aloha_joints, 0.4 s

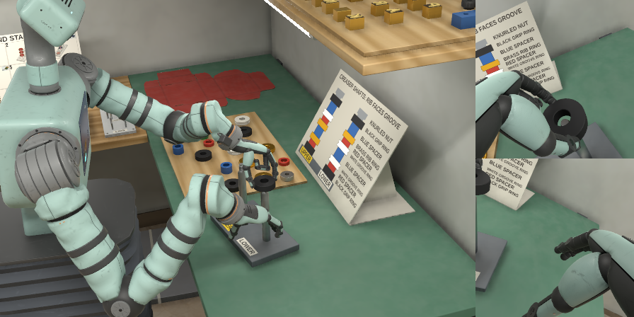R joints 20 13 11 129 77 -131 68, 440 -222 966, 0 35 -94, 100 0 0, 81, tips 13 -10 103, 18 89 104, 3 90 105. L joints 57 12 -44 105 58 -126 135, 493 -55 994, 12 -37 -92, -95 -32 0, 30, tips 12 -11 105, 12 -69 105, 5 -38 53. Torso joints 272. Base. Camera 293 -1304 1765, 10 87 -49, 99 -15 -6
[1.000, 0.213, -0.767, 1.833, 1.016, -2.197, 2.353, 0.37, 0.012, -0.011, 0.105, 0.012, -0.069, 0.105, 0.005, -0.038, 0.053, 0.357, 0.232, 0.191, 2.250, 1.351, -2.283, 1.195, 1.00, 0.013, -0.010, 0.103, 0.018, 0.089, 0.104, 0.003, 0.090, 0.105, 0.272, 0.000, 0.000, 0.000]

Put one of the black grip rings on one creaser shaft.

[0.932, 0.255, -0.887, 1.780, 0.847, -1.961, 2.302, 0.18, 0.013, -0.028, 0.102, 0.014, -0.052, 0.103, 0.005, -0.038, 0.053, 0.357, 0.232, 0.191, 2.250, 1.352, -2.282, 1.194, 1.00, 0.013, -0.010, 0.103, 0.018, 0.089, 0.104, 0.003, 0.090, 0.105, 0.272, 0.000, 0.000, 0.000]
